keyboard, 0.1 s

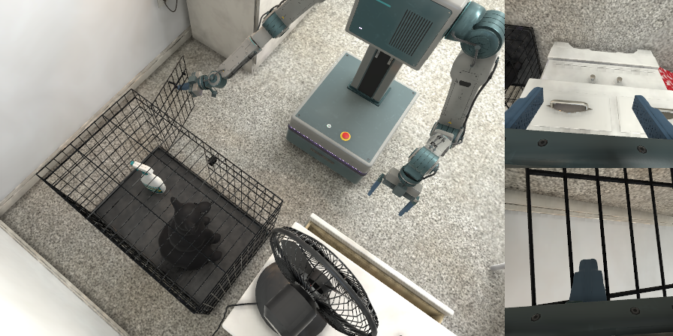R -309 1469 1030, -90 44 9, -10 0 -100, 0. L 491 1175 370, -26 90 -35, 80 0 -59, 110. Camera 1742, 3 92 39, 100 -3 0

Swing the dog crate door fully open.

R> d8 r4 s19 q2 z10 L> a1
